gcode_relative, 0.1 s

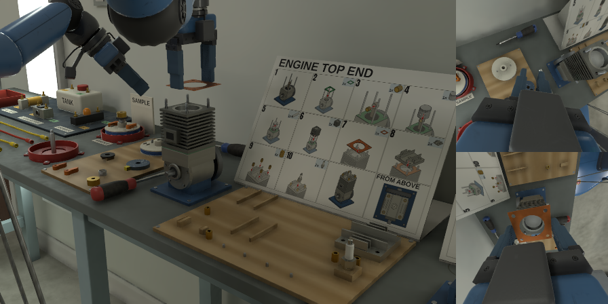R 545 98 235, 2 1 -100, -100 0 -2, 77. L 578 296 189, 54 -40 -74, -60 -80 0, 24. Base. Camera -175 -603 415, 72 61 -31, 65 -76 0

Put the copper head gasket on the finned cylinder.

T1 G91 G1 X-0.1 Y2.9 Z-5.9 A-0.2 B0.4 C-0.1 S74.8
